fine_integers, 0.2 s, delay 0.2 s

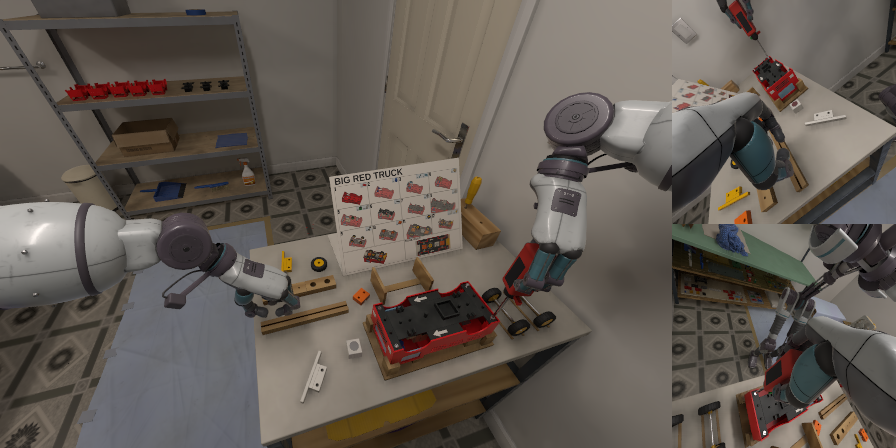R 519 -346 274, 1 1 -100, -90 43 -1, 38, tips 20 27 153, 34 81 155, 9 90 155. L 517 151 116, 0 -1 -100, -12 99 -1, 4, tips 24 -41 134, 27 -76 136, 9 -54 93. Base. Camera 194 2 663, 76 2 -66, 2 -100 0
51869,-34579,27432,-16781,26434,-2,3838,2027,2666,15282,3418,8126,15474,917,8963,15482,51667,15082,11590,-1953,31332,-102,357,2412,-4109,13376,2653,-7587,13574,888,-5425,9307,0,0,0

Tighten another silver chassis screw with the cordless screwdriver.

51893,-34587,27111,-16776,26429,-6,2313,2316,5973,14283,3135,6349,14938,895,7276,14921,51652,15091,11594,-1952,31330,-104,362,2414,-4100,13378,2664,-7544,13572,887,-5432,9269,10,-4,0
